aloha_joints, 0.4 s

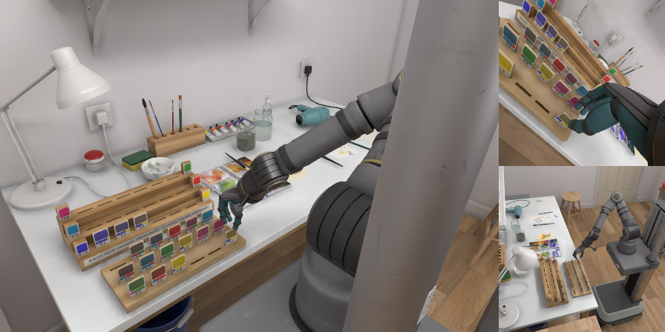R joints 89 55 69 140 -130 32 81, 411 -72 85, 1 0 -100, 100 -1 1, 21, tips 13 23 105, 18 56 106, 3 56 105. Torso joints 563. Base. Camera -129 366 634, 64 -59 -49, -67 -75 2
[1.549, 0.967, 1.200, 2.444, -2.270, 0.550, 1.415, 0.26, 0.013, 0.023, 0.105, 0.018, 0.056, 0.106, 0.003, 0.056, 0.105, 0.563, 0.000, 0.000, 0.000]

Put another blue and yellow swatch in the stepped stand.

[1.495, 1.073, 1.118, 2.412, -2.382, 0.612, 1.438, 0.02, 0.013, 0.033, 0.105, 0.018, 0.044, 0.106, 0.003, 0.048, 0.105, 0.563, 0.000, 0.000, -0.001]
